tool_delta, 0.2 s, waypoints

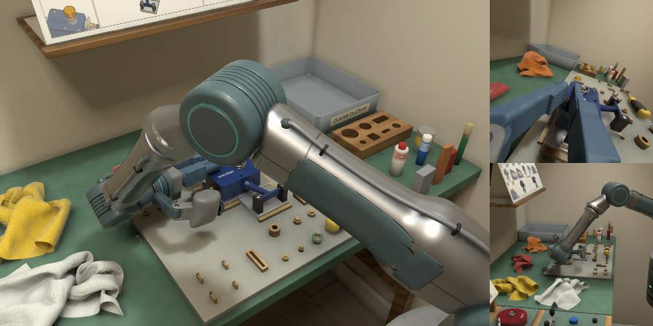R -66 598 791, 70 15 70, 70 0 -71, 8. Base. Camera 695, 0 60 80, 100 0 0

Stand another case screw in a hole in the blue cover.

R499499498500500500501 B500500500
